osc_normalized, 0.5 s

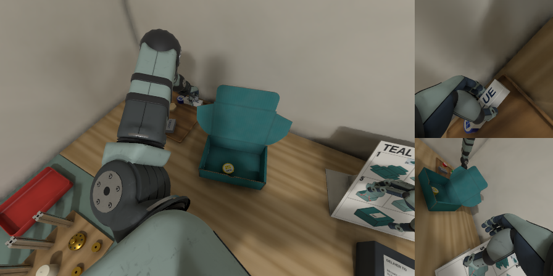R 465 -144 243, 14 22 -97, 49 83 26, 66, tips 12 0 105, 18 79 106, 3 78 105, -11 79 103. L 491 583 52, 1 -1 -100, -92 -40 0, 25, tips 13 -19 104, 18 -57 105, 3 -57 105, -10 -56 102. Base. Head 48 54. Camera 104 56 648, 39 43 -82, 74 -67 0

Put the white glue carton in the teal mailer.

[-0.003, -0.006, 0.000, 0.000, 0.000, 0.000, -0.63, 0.000, 0.000, 0.000, 0.000, 0.000, 0.000, 0.000, 0.000, 0.000, 0.000, 0.000, 0.000, -0.532, -0.206, 0.308, -0.013, -0.006, -0.421, 0.74, 0.000, 0.000, 0.000, 0.000, 0.000, 0.000, 0.000, 0.000, 0.000, 0.000, 0.000, 0.000, 0.000, 0.000, 0.000, 0.000, 0.000]
